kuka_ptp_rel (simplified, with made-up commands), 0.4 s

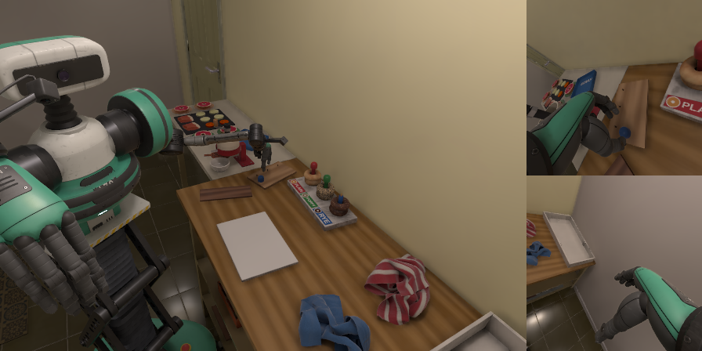R joints -5 132 36 100 117 -71 33, 447 -262 537, 0 0 -100, 100 0 0, 96, tips 15 -12 123, 21 106 124, 4 106 125, -13 107 122, -28 104 102. L joints -36 36 51 111 13 -98 81, 162 662 102, 0 1 -100, 35 -94 -2, 44, tips 15 -17 124, 24 -76 126, 6 -76 125, -10 -40 66, -22 -39 60. Torso joints 372. Base. Camera 785 -367 841, -44 71 -55, 85 53 0

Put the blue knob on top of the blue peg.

R: PTP_REL {A1 0.01, A2 -0.18, A3 -0.16, A4 0.34, A5 -0.19, A6 0.19, A7 0.15}
L: PTP_REL {A1 -1.03, A2 -2.94, A3 -1.53, A4 -1.23, A5 -1.96, A6 3.78, A7 1.23}
L: GRIP(43.9)
SET_torso({t1 1.8})
